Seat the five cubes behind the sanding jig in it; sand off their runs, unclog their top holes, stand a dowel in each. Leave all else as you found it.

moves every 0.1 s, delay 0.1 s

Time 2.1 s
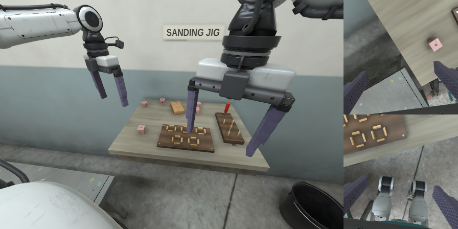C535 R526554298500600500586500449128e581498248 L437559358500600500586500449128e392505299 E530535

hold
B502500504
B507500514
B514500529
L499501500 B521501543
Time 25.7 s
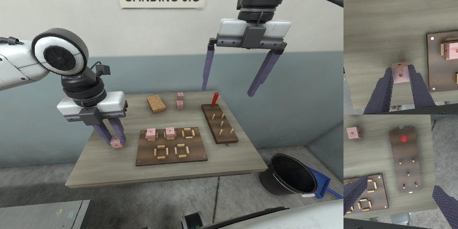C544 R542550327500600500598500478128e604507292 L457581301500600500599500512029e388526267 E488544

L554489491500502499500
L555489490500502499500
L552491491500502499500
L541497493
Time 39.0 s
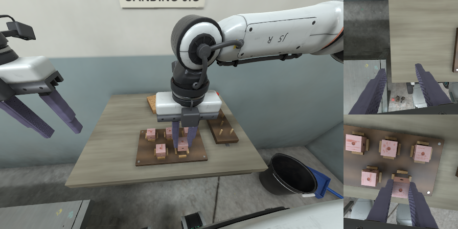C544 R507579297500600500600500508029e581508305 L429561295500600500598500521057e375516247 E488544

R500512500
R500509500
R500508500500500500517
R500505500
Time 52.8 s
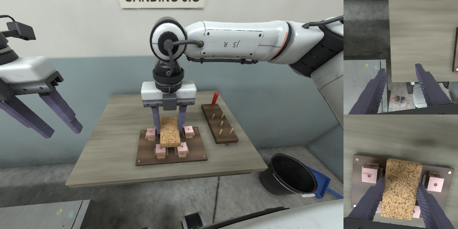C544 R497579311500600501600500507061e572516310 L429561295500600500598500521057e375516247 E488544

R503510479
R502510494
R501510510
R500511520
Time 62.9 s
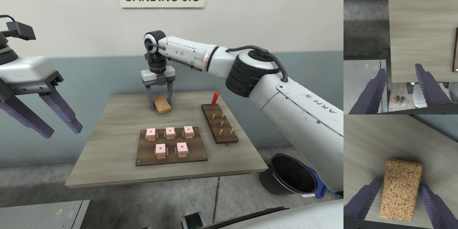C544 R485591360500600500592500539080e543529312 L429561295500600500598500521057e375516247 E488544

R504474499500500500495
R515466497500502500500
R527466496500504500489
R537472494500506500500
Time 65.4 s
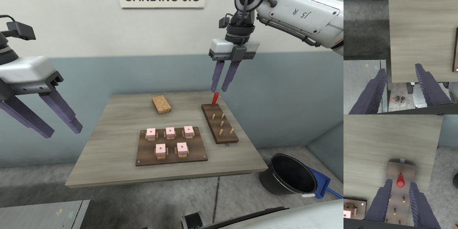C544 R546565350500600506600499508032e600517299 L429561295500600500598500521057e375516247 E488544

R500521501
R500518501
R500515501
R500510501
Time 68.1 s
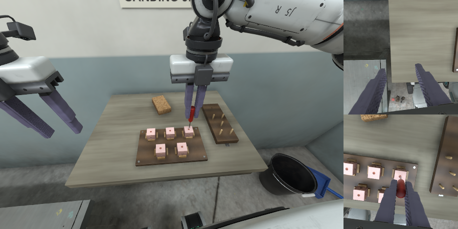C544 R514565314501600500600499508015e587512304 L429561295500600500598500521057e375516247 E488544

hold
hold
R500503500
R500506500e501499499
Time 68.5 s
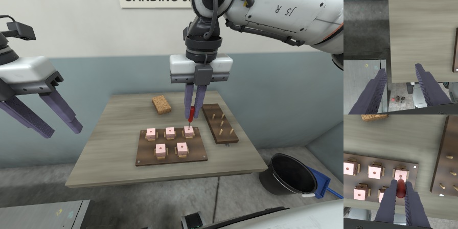C544 R514565314500600500600500508015e587512304 L429561295500600500598500521057e375516247 E488544

R500507500
R500506500
R500506500
R500508500
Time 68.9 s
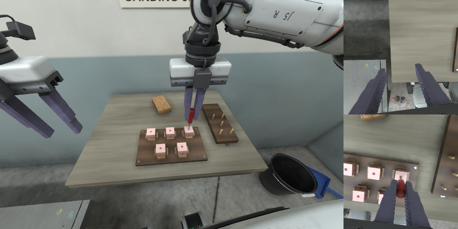C544 R514567314500600500600500508015e587512304 L429561295500600500598500521057e375516247 E488544

R500510500
R500513500
hold
hold
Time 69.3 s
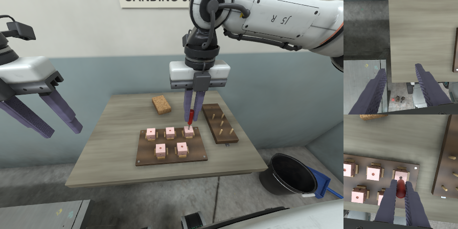C544 R514568314500600501600500508016e587513304 L429561295500600500598500521057e375516247 E488544

hold
R500500500
R500494500
R500489500
R497488500
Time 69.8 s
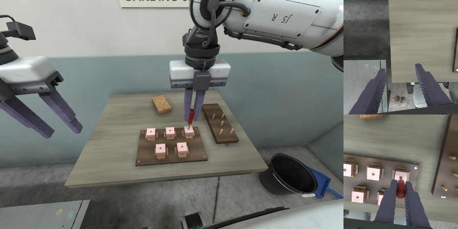C544 R514567314500600500600500508015e587512304 L429561295500600500598500521057e375516247 E488544

R484492499
R469496498
R461500497
R463503497e467494506
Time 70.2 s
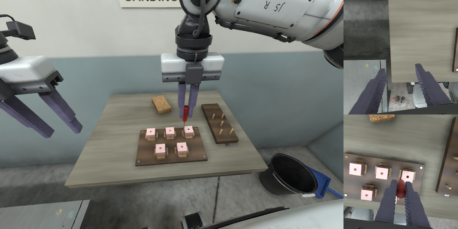C544 R507564314501600500600499508015e580510306 L429561295500600500598500521057e375516247 E488544

R478503498
R492501500
hold
hold
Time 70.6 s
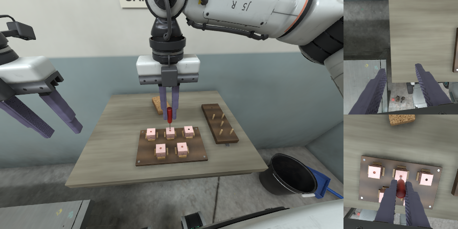C544 R497565313501600500600499508015e571508307 L429561295500600500598500521057e375516247 E488544

R501503500
R501506500
R501507500
R500507500
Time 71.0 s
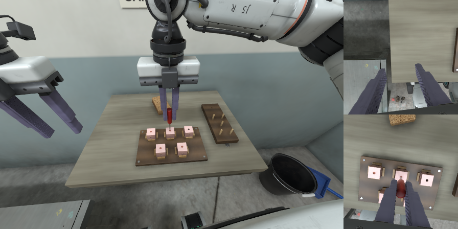C544 R497566313500600500600500508015e571509308 L429561295500600500598500521057e375516247 E488544

R500506500
R500508500
R500510500
R500512500
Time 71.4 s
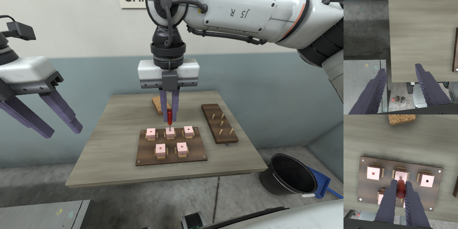C544 R497567313500600501600500508015e571510308 L429561295500600500598500521057e375516247 E488544

R500508500
hold
hold
R500500500
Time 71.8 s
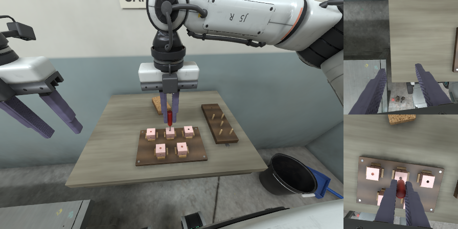C544 R497569313500600501600500508015e571510308 L429561295500600500598500521057e375516247 E488544

R500494500
R499489500
R497488500
R484492499
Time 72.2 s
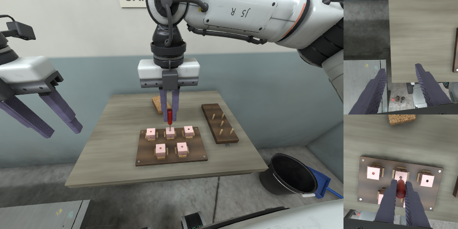C544 R497566313500600500600500508015e571509308 L429561295500600500598500521057e375516247 E488544

R469496498
R461500497
R463503497500500501500e467497499
R477503499
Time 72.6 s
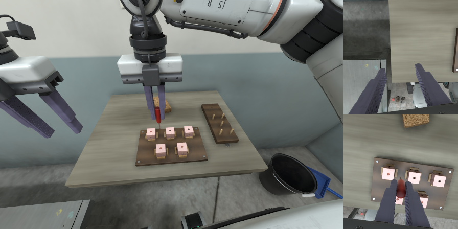C544 R486564312501600500600499508015e560508308 L429561295500600500598500521057e375516247 E488544

hold
R500500500
hold
hold
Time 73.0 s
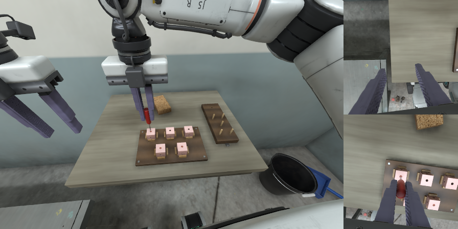C544 R480565312500600500600500508015e554507308 L429561295500600500598500521057e375516247 E488544

R500503500
R500506501
R500507501
R501506500
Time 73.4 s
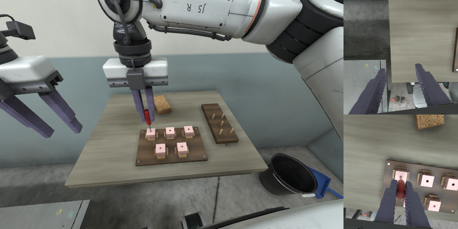C544 R480566312500600500600500508015e555508308 L429561295500600500598500521057e375516247 E488544

R501506500
R500508500
R500510500
R500512500
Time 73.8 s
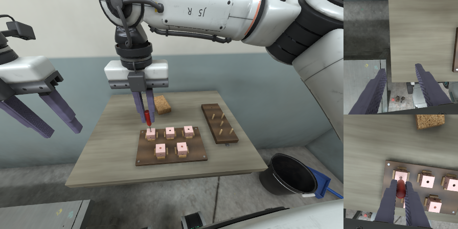C544 R480567312499600500600501508015e555509309 L429561295500600500598500521057e375516247 E488544

R500510500
R500507500
hold
hold
R500500500
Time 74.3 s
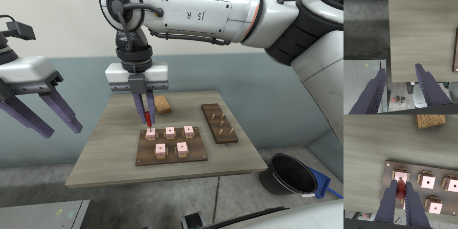C544 R480568312500600500600500508016e555509309 L429561295500600500598500521057e375516247 E488544

R500494500
R500489500
R502488497
R509492484
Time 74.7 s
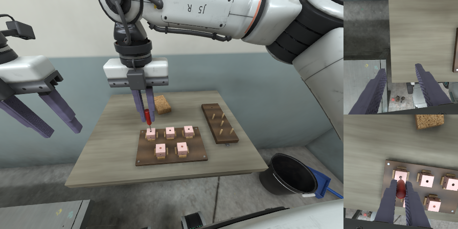C544 R480565312500600500600500508016e555508308 L429560295500600500598500521057e375516247 E488544

R518496470
R522500463
R521503465e518494497
R513503478
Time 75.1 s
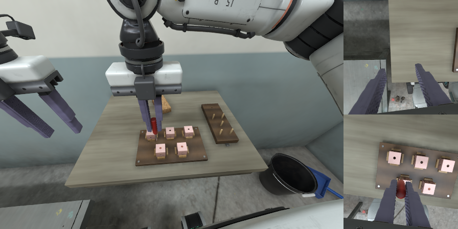C544 R488565299499600501600501508016e561506307 L429561295500600500598500521057e375516247 E488544

hold
hold
hold
R500503500
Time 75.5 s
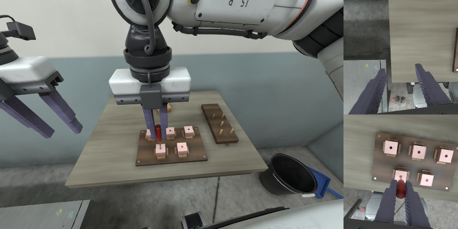C544 R490565295500600500600500508016e564505307 L429561295500600500598500521057e375516247 E488544

R500506501
R500507501
R500507500
R500506500
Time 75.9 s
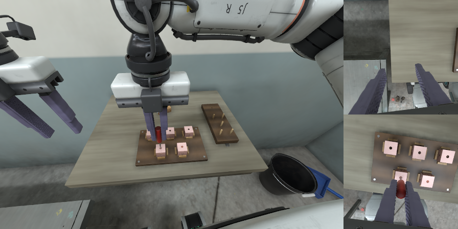C544 R490567296500600500600500508016e564506307 L429561295500600500598500521057e375516247 E488544

R500508500
R500510500
R500512500
R500507500
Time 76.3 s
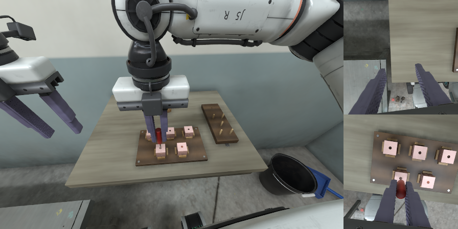C544 R490569296500600500600500508016e564507308 L429561295500600500598500521057e375516247 E488544

hold
hold
R500500501
R500494501
R499489500
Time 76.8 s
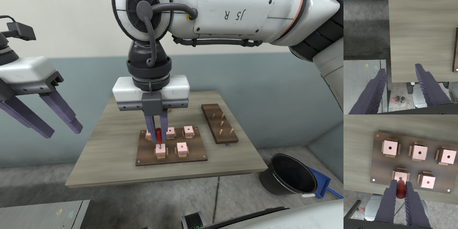C544 R490569296500600500600500508016e564507308 L429561295500600500598500521057e375516247 E488544

R502488499
R516492501
R531496503
R539500503e539503494
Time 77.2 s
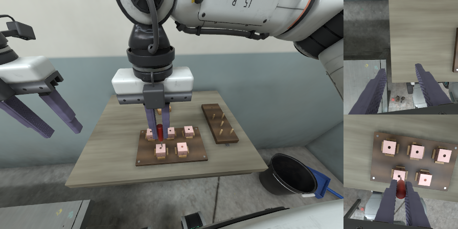C544 R493565296500600500600500508016e567506307 L429561295500600500598500521057e376516247 E488544

R537503502
R523503501
hold
R500500500
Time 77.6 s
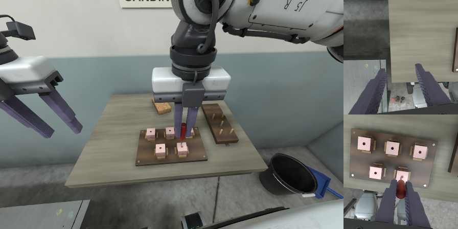C544 R506565297499600500600501508016e581508304 L429561295500600500598500521057e375516247 E488544

hold
hold
R500503500
R500506501
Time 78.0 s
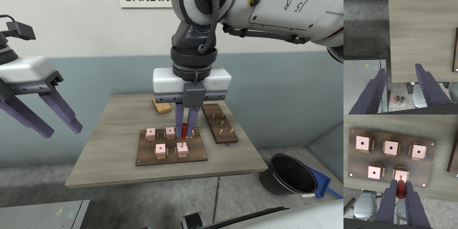C544 R507565297500600500600500508016e581508305 L429561295500600500598500521057e375516247 E488544

R500507501
R500506500
R500506500
R500508500
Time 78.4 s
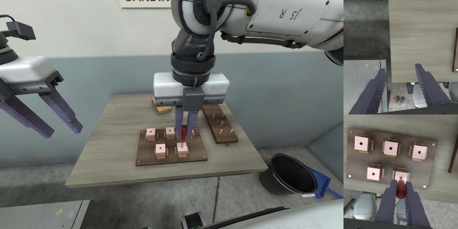C544 R507567297500600500600500508016e581509305 L429561295500600500598500521057e375516247 E488544

R500510500
R500512500500499500500
R500507500
hold
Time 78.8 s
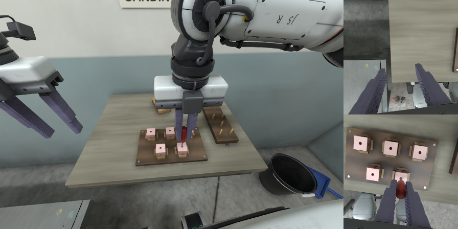C544 R507569297500600500600500508016e581510306 L429561295500600500598500521057e375516247 E488544

hold
R500500500
R501493501
R504484506
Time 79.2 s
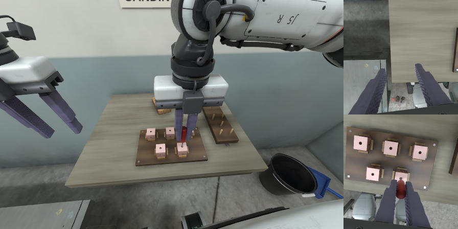C544 R507568297500600500600500509016e581510305 L429561295500600500598500521057e375516247 E488544

R510480514
R519490527
R527501537e523509494
R530506542e524511494
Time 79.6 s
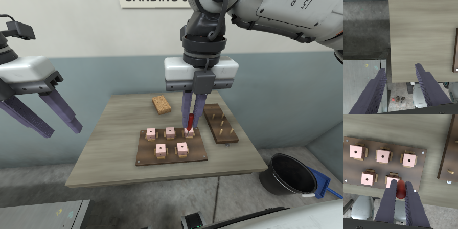C544 R513563306499600500600501509016e586510304 L429561295500600500598500521057e375516247 E488544

R530507542e522512494
R531507543
R531507543
R530507542
